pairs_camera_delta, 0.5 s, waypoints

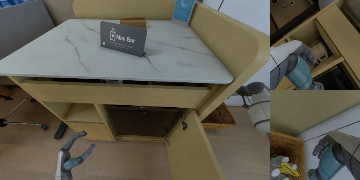R 662 46 826, 27 35 90, -78 -47 42, 45, tips 21 25 153, 30 91 154, 6 91 155. L -242 253 506, 68 -56 48, 74 51 -45, 66, tips 22 -14 153, 30 -101 154, 6 -101 155. Base. Head 3 49. Camera 1100, 0 -66 -75

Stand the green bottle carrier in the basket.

done
